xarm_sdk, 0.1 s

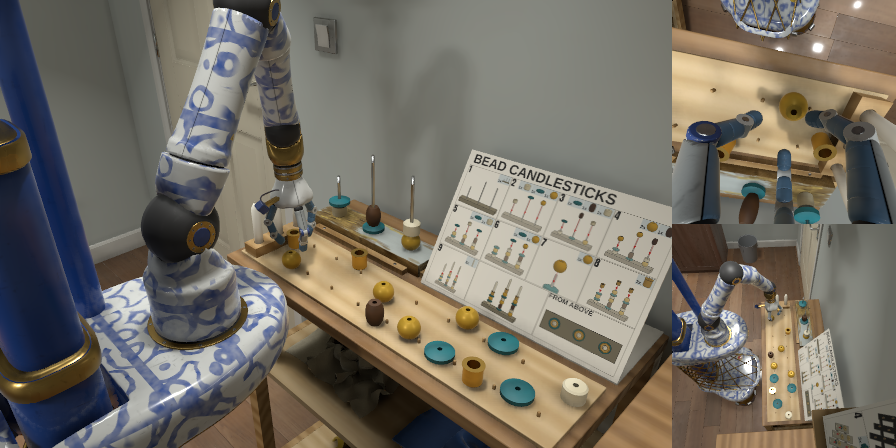R 391 160 83, 3 -3 -100, 33 94 -2, 56, tips 0 -36 147, 31 18 147, -31 18 147. Base. Camera -252 -702 688, 58 66 -47, 74 -67 -4
arm.set_servo_cartesian([390.7, 159.8, 82.7, -178.9, 2.3, 160.5])
arm.set_gripper_position(335)
arm.move_thumb(0.0, -36.2, 146.6)
arm.move_index(30.9, 18.0, 146.6)
arm.move_middle(-31.0, 18.2, 146.6)
base.move(0.0, 0.0, 0.0)

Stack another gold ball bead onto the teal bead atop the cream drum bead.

arm.set_servo_cartesian([377.6, 169.5, 78.4, -179.7, 0.1, 160.0])
arm.set_gripper_position(336)
arm.move_thumb(0.0, -36.0, 147.1)
arm.move_index(30.7, 18.2, 146.8)
arm.move_middle(-31.8, 18.8, 146.2)
